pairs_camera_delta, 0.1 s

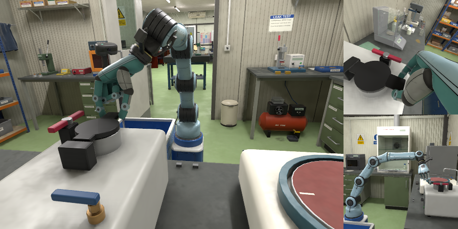R -160 -5 542, -2 100 1, -99 -2 16, 20, tips 18 29 148, 18 81 149, 8 54 74, -12 51 67, -26 49 61. Camera 434, -4 -94 -35

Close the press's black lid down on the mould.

position x=+0 y=+2 z=+1 rotation rx=+0.3 ry=+0.2 rz=-0.2 grip=+1 thumb thumb_x=+0 thumb_y=-1 thumb_z=+0 index index_x=+0 index_y=+1 index_z=+0 middle middle_x=+0 middle_y=+0 middle_z=+1 ring ring_x=+0 ring_y=-1 ring_z=+0 little little_x=+1 little_y=+0 little_z=+0
